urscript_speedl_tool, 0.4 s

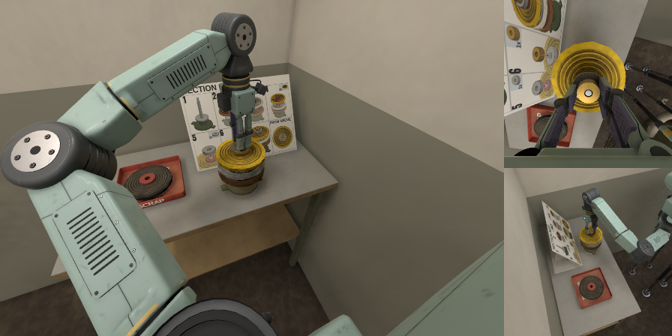R -36 306 452, 0 100 0, 55 0 -83, 35. Camera 1315, 0 68 73, 100 0 0

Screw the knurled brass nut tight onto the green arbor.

speedl(in_tool([0.004, 0.000, 0.001, 0.00, -0.02, 2.04]), a=5)
rq_move(200)
